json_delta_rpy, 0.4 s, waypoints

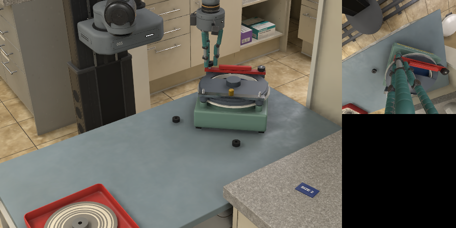R 381 228 157, 0 -1 -100, -28 96 -1, 26. Base. Camera 1741 -799 993, -72 45 -53, 55 84 -3

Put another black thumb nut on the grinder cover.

{"arm": {"position": {"x": -0.2, "y": 0.4, "z": -7.5}, "rotation": {"roll": -0.1, "pitch": 0.0, "yaw": -12.1}, "grip": 0.16}, "base": {"forward": 0.0, "left": -0.4, "turn_left": 0.0}}
